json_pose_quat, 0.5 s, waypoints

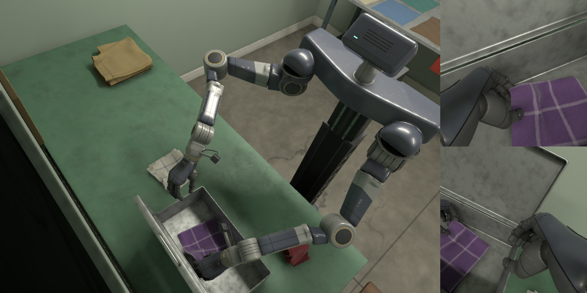R 607 -171 993, 7 31 -95, 100 0 7, 29, tips 15 25 124, 21 69 126, 4 69 126, -13 70 122, -27 71 110. L 671 25 836, -7 -41 -91, -100 7 4, 18, tips 15 -30 125, 21 -63 125, 4 -63 125, -12 -64 122, -27 -66 109. Base. Camera 935 265 2041, -44 -40 -80, -77 63 10
{"right": {"position": [0.607, -0.171, 0.993], "rotation": [0.085, -0.693, -0.703, -0.134], "gripper": 0.029, "thumb": [0.015, 0.025, 0.124], "index": [0.021, 0.069, 0.126], "middle": [0.004, 0.069, 0.126], "ring": [-0.013, 0.070, 0.122], "little": [-0.027, 0.071, 0.110]}, "left": {"position": [0.671, 0.025, 0.836], "rotation": [0.168, 0.670, -0.712, 0.129], "gripper": 0.018, "thumb": [0.015, -0.030, 0.125], "index": [0.021, -0.063, 0.125], "middle": [0.004, -0.063, 0.125], "ring": [-0.012, -0.064, 0.122], "little": [-0.027, -0.066, 0.109]}, "base": [0.000, 0.000, 0.000]}

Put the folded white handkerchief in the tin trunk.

{"right": {"index": [0.021, 0.069, 0.125], "ring": [-0.013, 0.070, 0.121]}, "left": {"position": [0.671, 0.040, 0.891], "rotation": [0.114, 0.685, -0.705, 0.146], "gripper": 0.020, "thumb": [0.015, -0.029, 0.125], "index": [0.021, -0.065, 0.125], "middle": [0.004, -0.065, 0.125], "ring": [-0.012, -0.066, 0.122], "little": [-0.027, -0.067, 0.109]}}
